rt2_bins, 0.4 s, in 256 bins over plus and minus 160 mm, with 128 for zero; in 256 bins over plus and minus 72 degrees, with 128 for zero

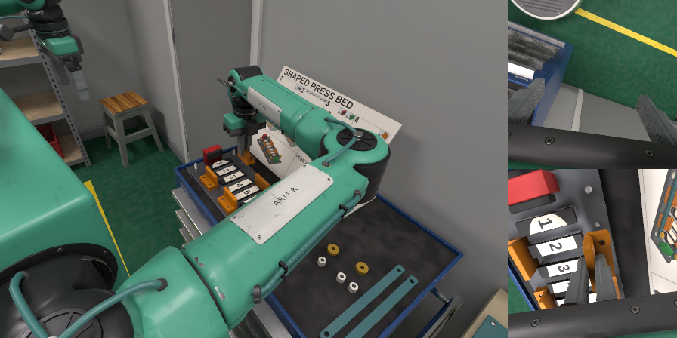R 594 79 97, -1 0 -100, 96 -26 -1, 8. L 297 381 275, 0 0 -100, 0 100 0, 110. Base. Camera 109 -388 593, 58 50 -64, 69 -73 5

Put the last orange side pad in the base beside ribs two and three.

0 127 135 109 127 128 134 255 128 127 128 128 128 128 0 128 128 128
